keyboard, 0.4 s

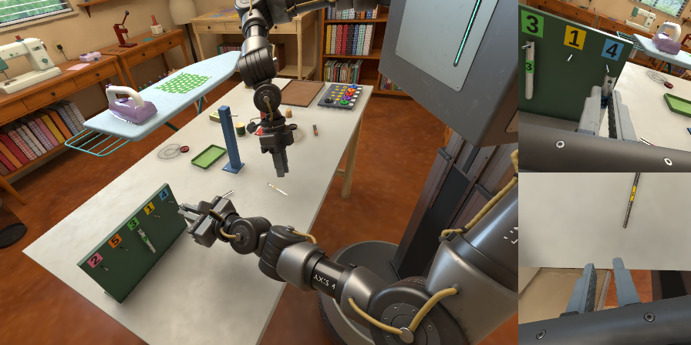R 14 486 567, 11 93 -35, 43 28 86, 22. L -240 476 431, -84 16 52, 52 -9 85, 11. Base. Camera 597, -7 65 76, 99 11 0

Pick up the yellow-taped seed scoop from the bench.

R> a5 f42 w19 i12 e11 j1 L> a4 f2 w1 k3 q2 j1 x11
